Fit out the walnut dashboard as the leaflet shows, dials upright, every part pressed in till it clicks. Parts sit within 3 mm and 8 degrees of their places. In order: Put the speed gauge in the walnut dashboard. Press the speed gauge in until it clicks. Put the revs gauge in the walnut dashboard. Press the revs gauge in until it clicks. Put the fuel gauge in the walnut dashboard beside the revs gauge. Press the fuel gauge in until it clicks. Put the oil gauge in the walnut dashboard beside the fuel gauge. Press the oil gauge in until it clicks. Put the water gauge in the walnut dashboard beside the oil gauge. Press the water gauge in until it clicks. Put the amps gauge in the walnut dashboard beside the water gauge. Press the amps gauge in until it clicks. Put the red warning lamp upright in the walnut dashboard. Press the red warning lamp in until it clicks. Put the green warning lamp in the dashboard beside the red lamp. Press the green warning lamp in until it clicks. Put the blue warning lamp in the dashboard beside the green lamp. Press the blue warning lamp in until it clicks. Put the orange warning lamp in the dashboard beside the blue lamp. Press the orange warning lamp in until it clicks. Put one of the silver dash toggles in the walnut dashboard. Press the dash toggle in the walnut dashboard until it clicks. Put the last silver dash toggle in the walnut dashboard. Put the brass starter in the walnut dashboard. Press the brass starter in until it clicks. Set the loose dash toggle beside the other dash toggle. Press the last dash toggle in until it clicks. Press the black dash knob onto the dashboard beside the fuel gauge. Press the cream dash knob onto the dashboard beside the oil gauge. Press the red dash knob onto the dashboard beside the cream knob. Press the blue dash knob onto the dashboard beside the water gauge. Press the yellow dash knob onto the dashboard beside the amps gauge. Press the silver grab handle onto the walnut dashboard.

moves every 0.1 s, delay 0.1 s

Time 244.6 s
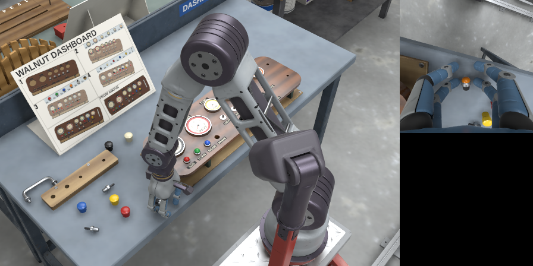C548 R474790441500600500453500411027t519479646i518522647m482521647r482479647e506639428

Rm500487499r500513499
Rm500486497r500513498
Rm500485496r500515497
hold
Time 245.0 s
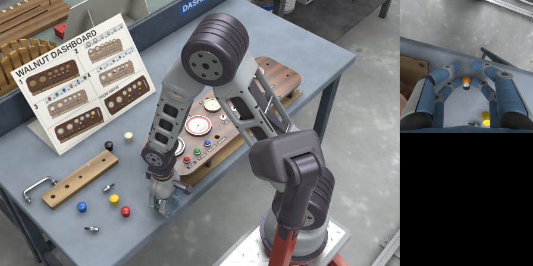C548 R473789441500600500453500411021t519482646i518518647m482516649r482483649e506639428

hold
Rr500515495
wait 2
R501489501499502499500
R502476503498505497500
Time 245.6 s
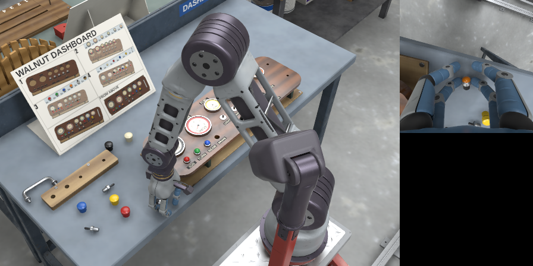C548 R474787442500600500452500412021t519482646i518518647m482516649r482483649e508638427

R506464510495514493500
R509459516490522488500
R512462521486528486500
R513470523484531486500
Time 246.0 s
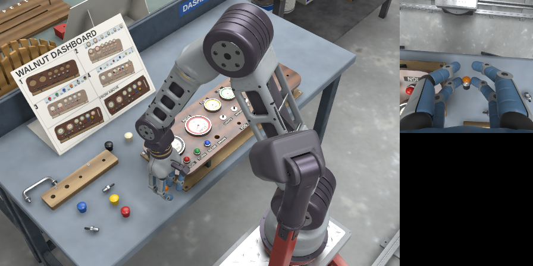C548 R478771447512598484429497430021t519482646i518518647m482516649r482483649e518634429

R514477525482532488500
R515482526480532490500
R516486527479532492500
R516489527478532494500
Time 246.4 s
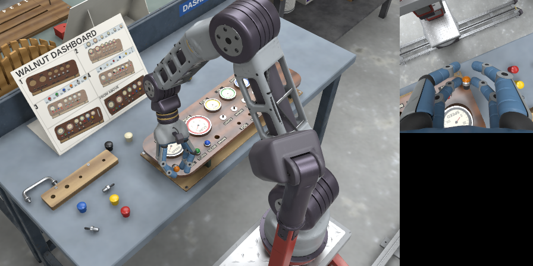C548 R484762457510587451404495472021t519482646i518518647m482516649r482483649e522637444

R517491528478533497500
R518493528479533500500
R520495528479532502500
R520497527479532504500
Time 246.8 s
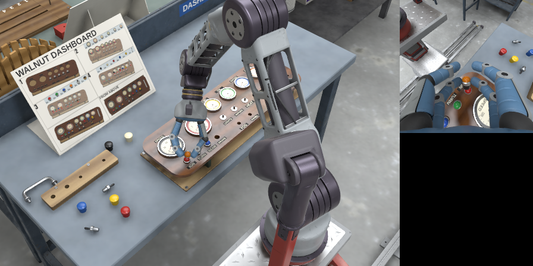C548 R491758469480566427403495522021t519482646i518518647m482516649r482483649e530643462

R521499527480532507500
R522500525482532509500
R522502525483533511500
R523503524485533512500
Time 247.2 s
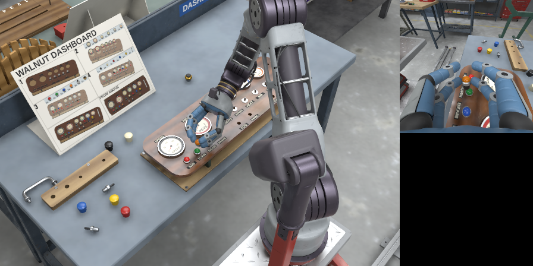C548 R500757480438540433425496566020t519482646i518518647m482516649r482483649e546650477

R523506523487533514500
R522507521489533515500
R521511520491533515500
R520514518493530514500
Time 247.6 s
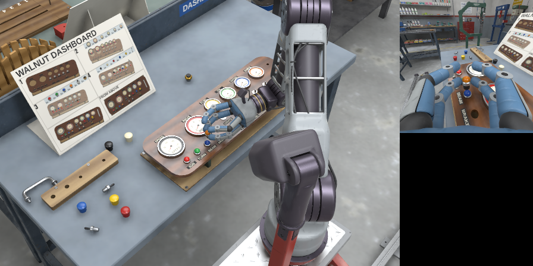C548 R509759491406513468467498594020t519482646i518518647m482516649r482483649e565660488

R514516512495522510500
R508515507498514506500
R504510503499507503500
hold
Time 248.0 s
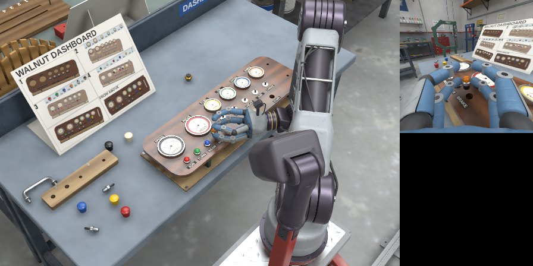C548 R513765496400501491491500600020t519482646i518518647m482516649r482483649e574671494

R500501500
hold
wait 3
R501502501501500501500
R503504502
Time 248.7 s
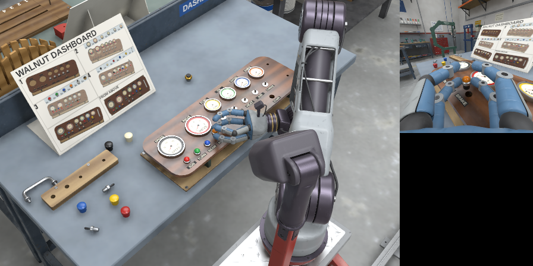C548 R513765496400501491491500600020t519482646i518518647m482516649r482483649e574671495

R504505503501500502500
R504504502
R502504501501500501500
R501504501
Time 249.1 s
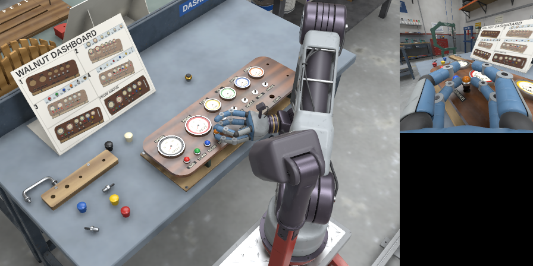C548 R515767497400499491491498600020t519482646i518518647m482516649r482483649e576674496

R500504501
R500504500
R500505500
R500505500
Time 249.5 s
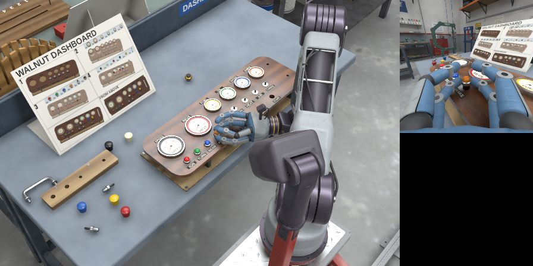C548 R515769497400499491491497600020t519482646i518518647m482516649r482483649e576676498

hold
hold
hold
Rm500492498r500508498
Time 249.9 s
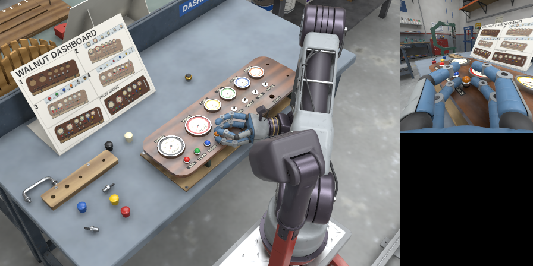C548 R515770497400499491491497600020t519482646i518518647m482516649r482483649e576677498

R500499500m500499500r500501500
R500498500t500499500i500501500m500501500r500499500
hold
Rt500498500i500502500m500501499r500499499
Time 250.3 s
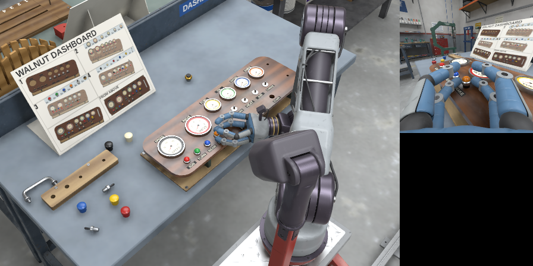C548 R515770497400499491491497600022t519481646i518518647m482518650r482482650e576677498

Rt500498500i500502500
Rt500496500i500504500m500504499r500496499
Rt500498500i500502500m500503500r500497500
Rt499500500i500499500m500498499r500503499
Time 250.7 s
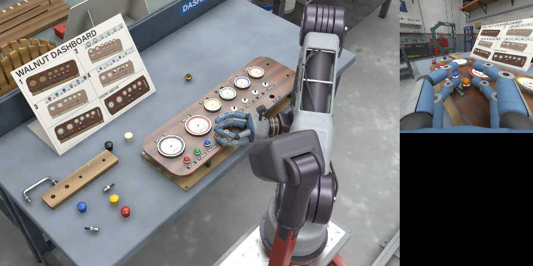C548 R515770497400499491491497600028t519478646i518521647m482520649r482479649e576677498

R499496500t500505500i500495500m500490498r500511498
R498490500i500495500
R499488500t500505500i500495500m500492499r500509498
R500492500t500505500i500495500m500494499r500507499
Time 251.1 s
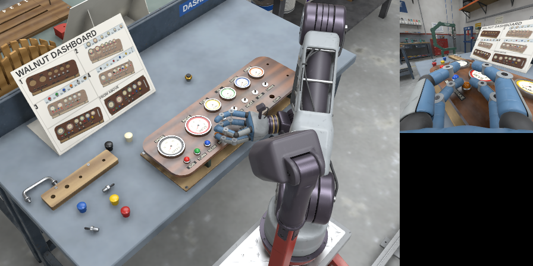C548 R515766497400499491491497600018t518483646i518517647m482511647r482489647e575673496

Rt500505500i500495500m500494500r500506500
R500501500t500505500i500495500m500495500r500505500
R500502500t500505500i500495500m500496500
R500502500t500505500i500495500
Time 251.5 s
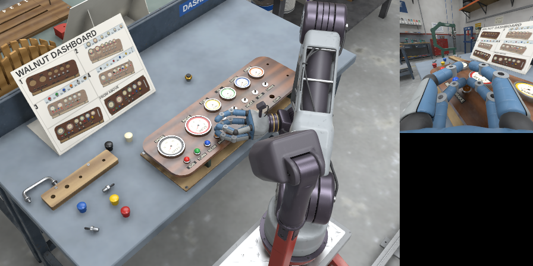C548 R515766497400499491491497600006t518489647i518511647m482507647r482493647e575673496

R500503500t500505500i500495500
R499504500t500505500i500494500
R499505500t500504498i500493497m500491496r500509496
R500506500t500515492i500477487m500475486r500526486
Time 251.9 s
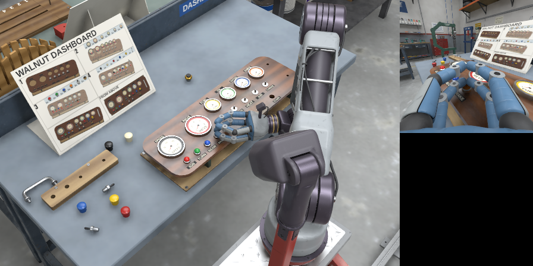C548 R515767497400498491491497600000t518494647i518507647m482507647r482493647e575674497

R500507500t500518489i500473483m500471482r500529482
R500508500t500511495i500483492m500480490r500520490
R500508501t500503499i500494498m500491496r500509496
Rt500501499i500497498m500494497r500506497
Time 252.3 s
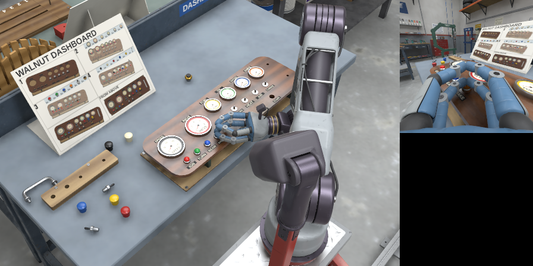C548 R515768497400497491491497600000t518494646i518506646m482506647r482494647e575676497

Rt500501499i500497498
Ri500497498
hold
R497499499501498498500t500500499i500499499m500496498r500505498
R494485498504495497500t500495500i500505500m500503499r500497499
R485476494510487496500t500490501i500511501m500510500r500490500
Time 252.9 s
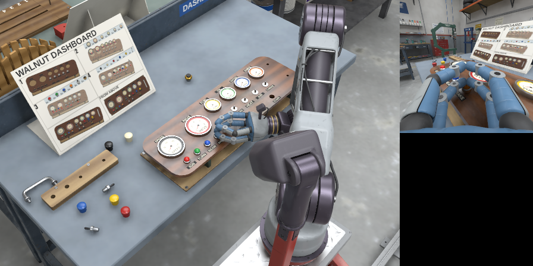C548 R514767496401499489489496599000t518492646i518506646m482506647r482494647e574672495

R476475489517478495500t500490501i500512501m500512500r500488500
R469481487522473495500m500509500
R468487486524471496500i500504500
R468492485524470498500i500501500
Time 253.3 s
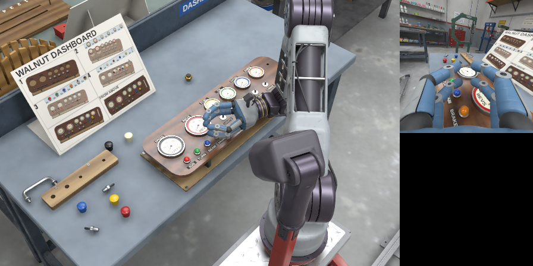C548 R503758491410513458456473586020t518482647i518518647m482517646r482483647e557659486

R468495485523469500500
R468497486523469501500t500501500i500499500r500501500
R469498486523470502500
R470500486523470504500
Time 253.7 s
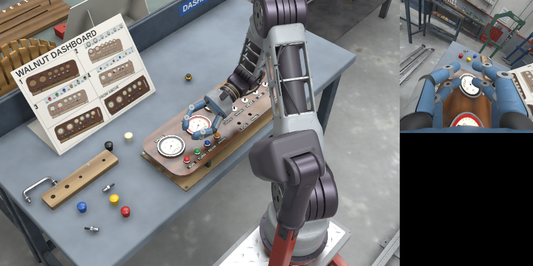C548 R490756483437534431425449543020t518482647i518518647m482518646r482482647e539654479

R469501487522469505500
R469503487521468506500
R470504487521468507500
R471505487520469508500
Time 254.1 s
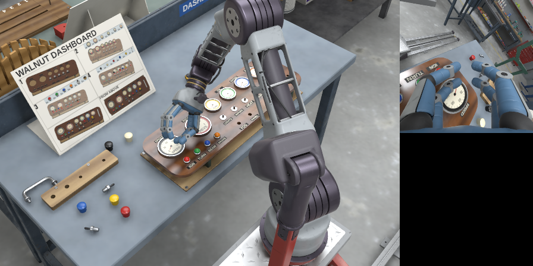C548 R477758477469555423423438487019t518483647i518517647m482518646r482483647e523651470

R471505487519468509500
R470506488519468509500
R470507488518468510500
R470508489517467510500
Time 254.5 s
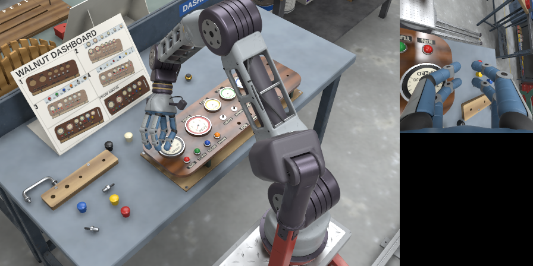C548 R465760472496575434450441437019t518483647i518517647m482518646r482483647e511650459

R470509489517467510500
R471510488516467511500
R470512489515467512500
R470514489515466511500
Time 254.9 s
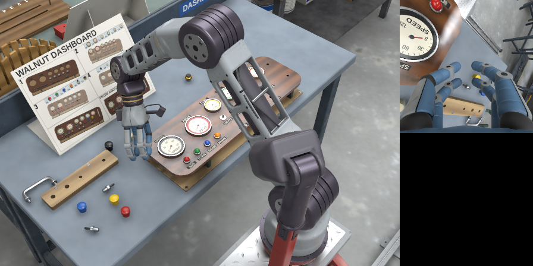C548 R452765468511589456499456410019t518483647i518517647m482518646r482483647e502650449

R470516489515466511500m500499500
R470519489514467511500
R471524489513469511500
R477525491510475509500
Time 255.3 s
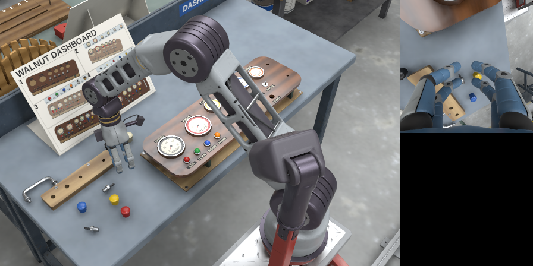C548 R439773464511598483550479416019t518483647i518517647m482517646r482483647e494651440

R487523495506485506500
R494516498503493503500
R498508499
hold
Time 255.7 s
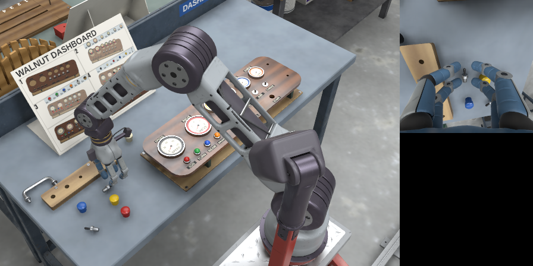C548 R433782462507600493567490426019t518483647i518517647m482517646r482483647e491654438

hold
hold
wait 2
R498505499500501500500
R496511498500502500500
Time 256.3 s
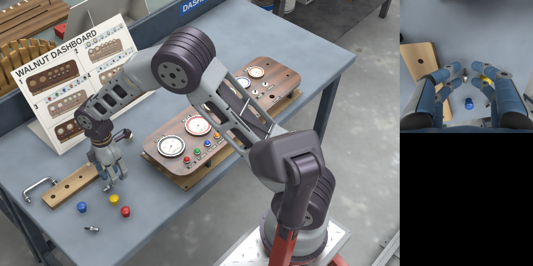C548 R433782462506600493567490426019t518483647i518517647m482517646r482483647e490654438

R497513498
R499511499
R500509500
R500508500
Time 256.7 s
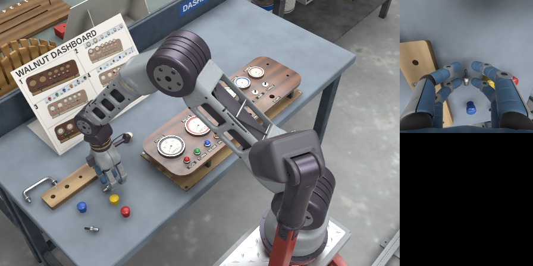C548 R432787462506600493566490425019t518483647i518517647m482517646r482483647e488657439

R500506500
R500504500
R500502500
hold
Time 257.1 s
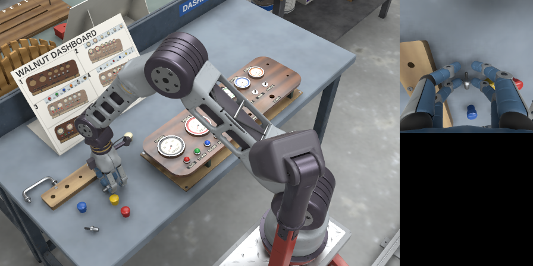C548 R432789461506600493566490425019t518483647i518517647m482517646r482483647e487658439

hold
Rt500501500i500499500m500491500r500503500
Rm500489499r500511499
Rm500489499
Rm500486497r500513498
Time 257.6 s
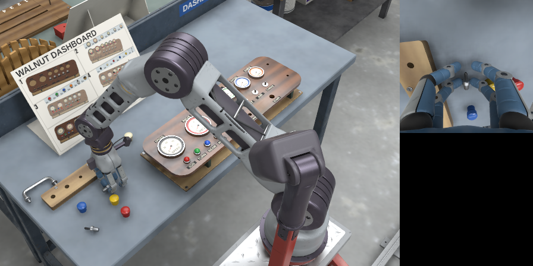C548 R432789462506600493566490425018t518484647i518517647m482514647r482484648e487658439

Rm500485496r500515496
Rm500485495
Rr500515495
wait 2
R503490501499503499500
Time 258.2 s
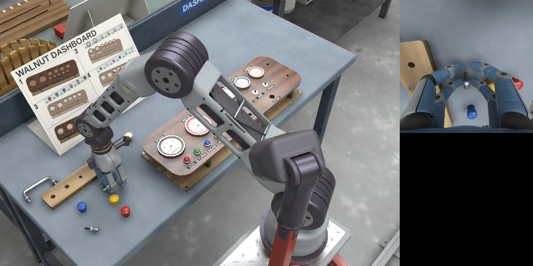C548 R432789462506600493566490425017t518484647i518516647m482513649r482485649e487658439

R507477503498507498500
R517467507494516495500
R526465511490526492500
R532469514488532490500
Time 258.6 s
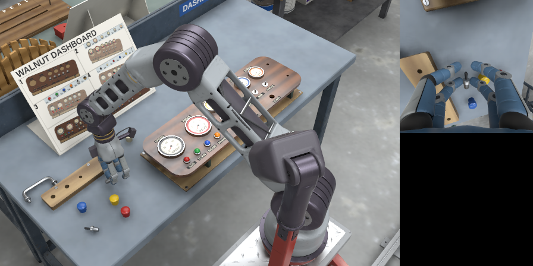C548 R439777464510598482545480413017t518484647i518516647m482513649r482485649e495652441

R534476514486534490500
R535481515485535490500
R535484515485535490500
R534487515484534490500
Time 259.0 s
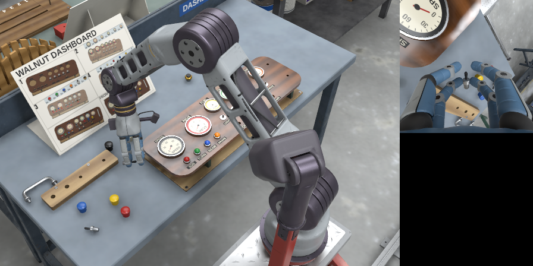C548 R454767469507590457493457410017t518484647i518516647m482513649r482485649e505649451

R534488515484534490500
R534490515483534491500
R534491514483534492500
R534493515482533492500
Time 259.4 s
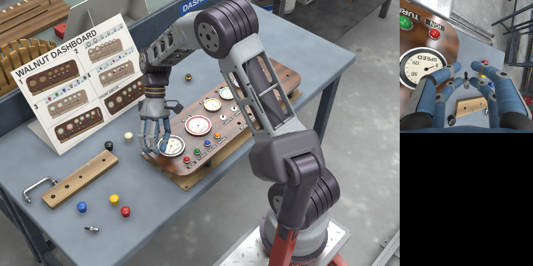C548 R469762475490576436446442439017t518484647i518516647m482513649r482485649e516649462

R534493515482533493500
R533495516481533494500
R533495516481533495500
R534496517480533496500
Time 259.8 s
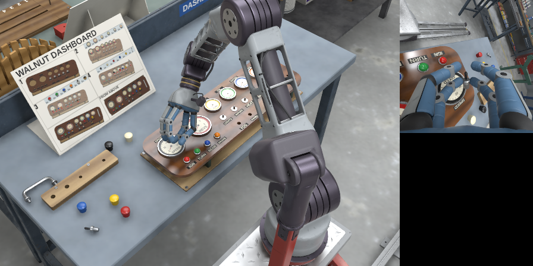C548 R483759482461558429423437491017t518484647i518516647m482513649r482485649e531650472

R535496516479532497500
R534498517479532498500
R534499517479532499500
R535500517479532500500
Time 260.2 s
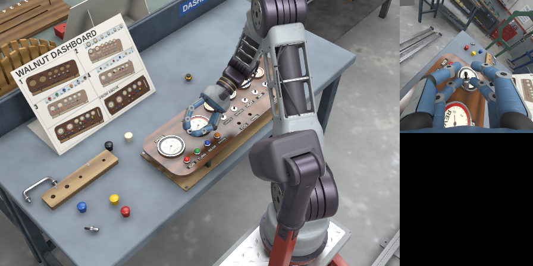C548 R497757490429539441431446548017t518484647i518516647m482513649r482485649e548652479

R535501517478532502500
R536501518478531504500
R536503518479531505500
R536505518480532506500
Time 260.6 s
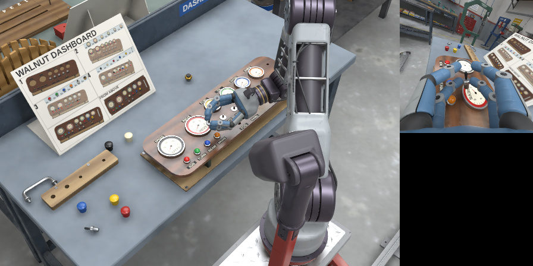C548 R512758499406519471466466588017t518484647i518516647m482513649r482485649e567657485

R536506518480532507500
R536510517481530509500
R533512515483528510500
R524514511487521508500
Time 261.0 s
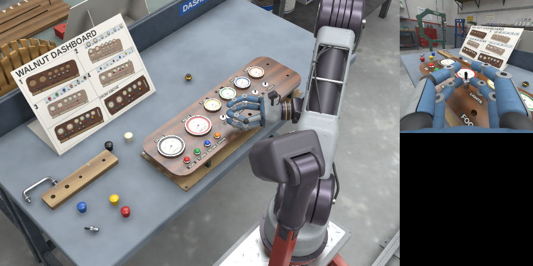C548 R528761507401503513513492599017t518484647i518516647m482513649r482485649e586666488

R515514507492513505500
R507510504497506502500
hold
R500501500500501500500
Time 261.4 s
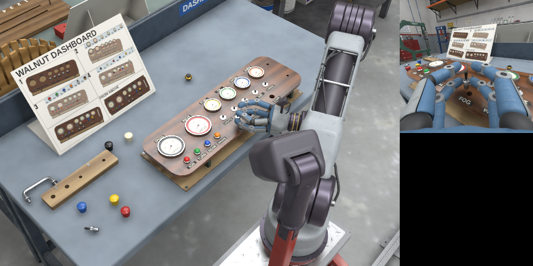C548 R532765510403500525525500597017t518484647i518516647m482513649r482485649e591671490

hold
hold
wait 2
R502501501
R503503502
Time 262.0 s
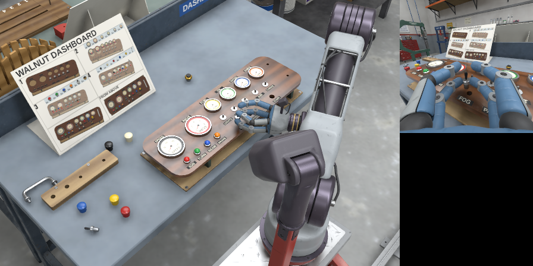C548 R533765510403500526526500597017t518484647i518516647m482513649r482485649e591671490

R504504503501500501500
R504504503
R503504501
R501504500
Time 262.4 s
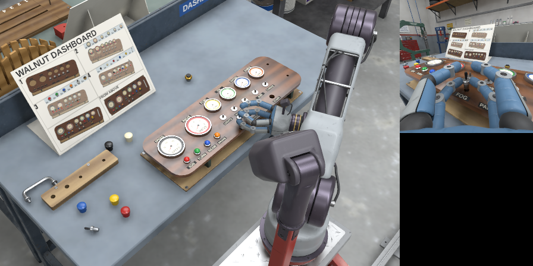C548 R534767511403499526526499597017t518484647i518516647m482513649r482485649e593674491

R500504500
R500505500
R500506500
R500505500
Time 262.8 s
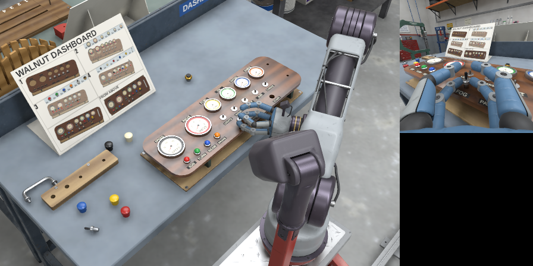C548 R534769511403499526526499597017t518484647i518516647m482513649r482485649e593676492

R500503500
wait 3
Rm500492498r500508498
R500499500m500499500r500501500
R500498500t500499500i500501500m500501500r500499500
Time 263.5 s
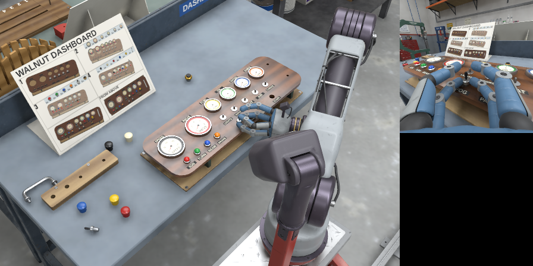C548 R534770511403499526526499597017t518484647i518516647m482514649r482485649e593676493

R500498500
Rt500498500i500502500m500501499r500499499
Rt500498500i500502500
Rt500497500i500504500m500503499r500496499
